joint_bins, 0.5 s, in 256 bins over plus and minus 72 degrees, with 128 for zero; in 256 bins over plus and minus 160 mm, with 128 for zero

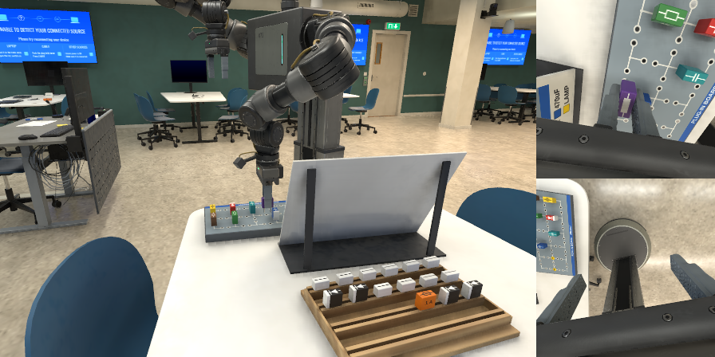R joints 119 14 -79 143 -76 31 -135, 300 -99 455, 0 0 -100, 0 -100 0, 110. L joints 71 49 -112 122 -65 -29 -42, 342 311 100, 0 0 -100, -36 -93 0, 16. Torso joints 830. Base. Camera 817 1072 479, -50 -80 -32, -85 53 0

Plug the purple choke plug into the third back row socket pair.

128 128 128 128 128 128 128 255 121 127 128 119 135 125 120 1 128 128 128 128
